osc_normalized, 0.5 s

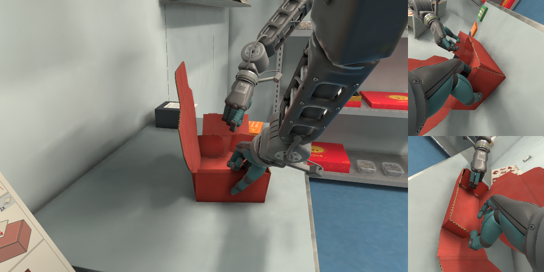R 36 -127 947, 20 -5 -98, 33 94 2, 21, tips 16 21 106, 17 72 108, 7 44 73, -10 40 65. L 50 104 898, 48 -11 -87, 2 99 -12, 26, tips 15 -32 123, 23 -74 125, 6 -71 125, -10 -43 56. Base. Camera 106 733 1254, 2 -94 -35, -100 -2 0

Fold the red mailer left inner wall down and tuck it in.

[-0.067, -0.051, -0.220, -0.046, 0.056, 0.060, 0.56, 0.000, 0.000, 0.000, 0.000, 0.000, 0.000, 0.000, 0.000, 0.000, 0.000, 0.000, 0.000, 0.000, 0.000, 0.000, 0.000, 0.000, 0.000, 0.76, 0.000, 0.000, 0.000, 0.000, 0.000, 0.000, 0.000, 0.000, 0.000, 0.000, 0.000, 0.000, 0.000, 0.000, 0.000]
